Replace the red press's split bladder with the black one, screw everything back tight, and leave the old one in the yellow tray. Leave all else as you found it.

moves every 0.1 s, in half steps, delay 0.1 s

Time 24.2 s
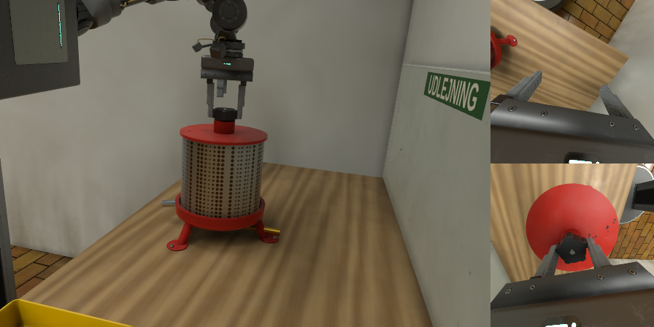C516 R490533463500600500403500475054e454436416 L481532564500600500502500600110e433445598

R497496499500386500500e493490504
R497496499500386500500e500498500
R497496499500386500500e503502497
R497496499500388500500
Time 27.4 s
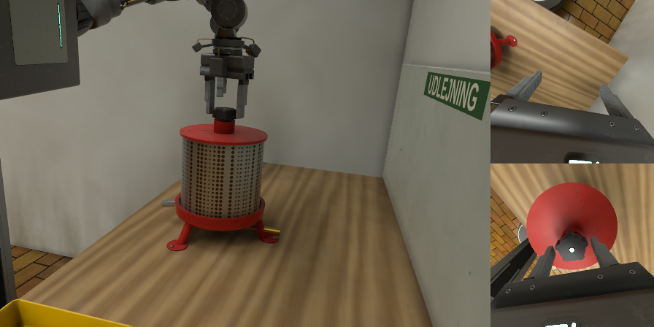C516 R490532463500600500575500434069e458444412 L481532564500600500502500600110e433445598

R500502500500614500500e504508499
R500500500500612500500
R498500501500614500500e499496503
R498502501500616500500
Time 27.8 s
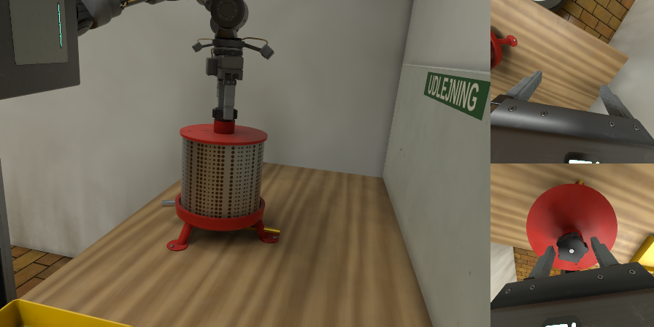C516 R490532463500600500513500401069e459445412 L481532564500600500502500600110e433445598

R500500500500614500500e499498503
R499500498500614500500e498496501
R499498498500614500500e498494501
R500500500501614502500e500498500
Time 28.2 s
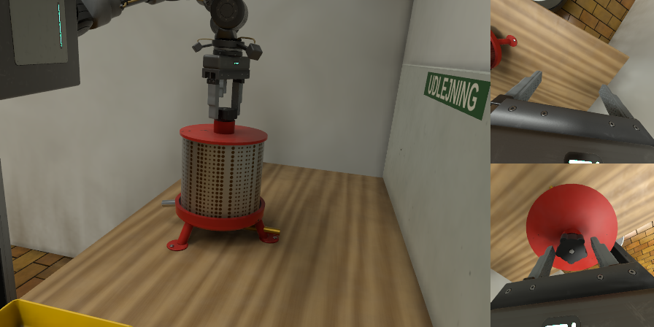C516 R489532463500600500427500431069e459445412 L481532564500600500502500600110e433445598

R500500500501616502500e500500500
R500500500500616500500e500502500
R500502500500614500500e503508497
R500500500500614500500e502504499
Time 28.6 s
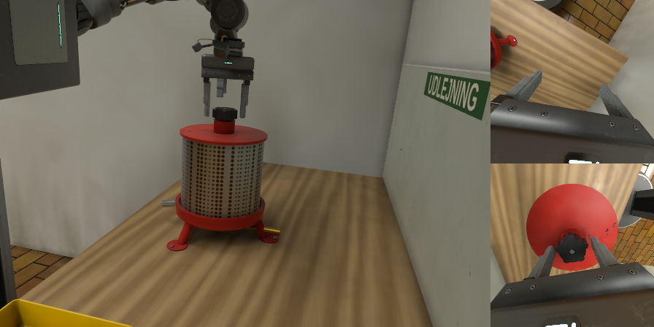C516 R490532463500600500400500509069e459446411 L481532564500600500502500600110e433445598

R499500498500614500500e500498500
R497500499500614500500e500500500
R498500501500614500500e500500500
R500500500500606500500e500500500
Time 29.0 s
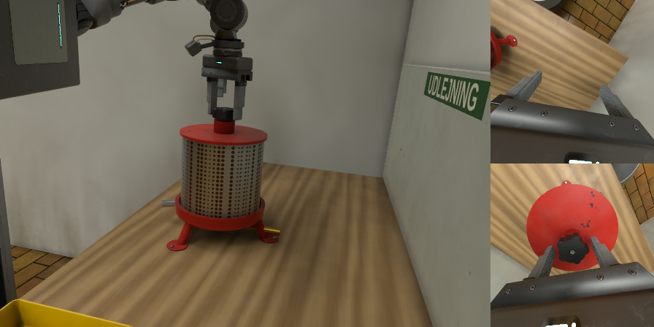C516 R489532463500600500432500573069e459446411 L481532564500600500502500600110e433445598

R502500499500568500500
hold
R500500500500504500500
hold
